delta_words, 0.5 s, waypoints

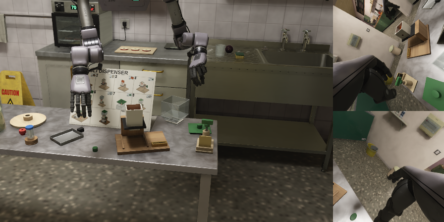R -312 529 1258, 0 100 0, 22 0 -98, 96, tips 15 -12 123, 26 105 124, 5 106 125, -16 106 122, -40 102 103. L 175 493 1531, 32 90 -28, 54 7 84, 32, tips 15 -23 124, 23 -70 125, 5 -71 125, -11 -40 66, -27 -38 60. Base. Camera 756, 1 39 92, 100 -3 0

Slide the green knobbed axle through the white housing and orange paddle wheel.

R right 0 L right 18 down 101 near 128 tipaway 6 ccw 19 tipleft 9t500500501i500499500m500500500r500500500l500500499 B500500500
